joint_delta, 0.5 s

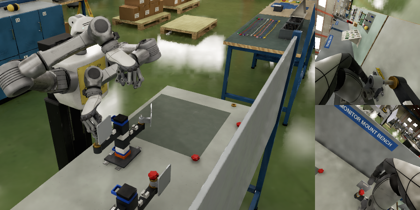R joints 110 83 -66 118 95 -90 61, 564 -278 445, 0 -1 -100, 100 0 0, 22, tips 15 24 122, 17 78 123, 7 47 80, -11 43 71. L joints 115 6 -79 97 60 -59 35, 469 -361 247, 52 4 -86, -8 100 0, 3, tips 17 -38 133, 17 -66 135, 7 -49 67, -11 -47 60. Torso joints 617. Base. Camera 1164 -1092 940, -44 75 -50, 86 51 1

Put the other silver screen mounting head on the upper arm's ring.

R500500500500500500500499t500500500i500500500m500500500r500500499 L476490480507463503520497t503463481i508537480m500501501r500500500 B500500500
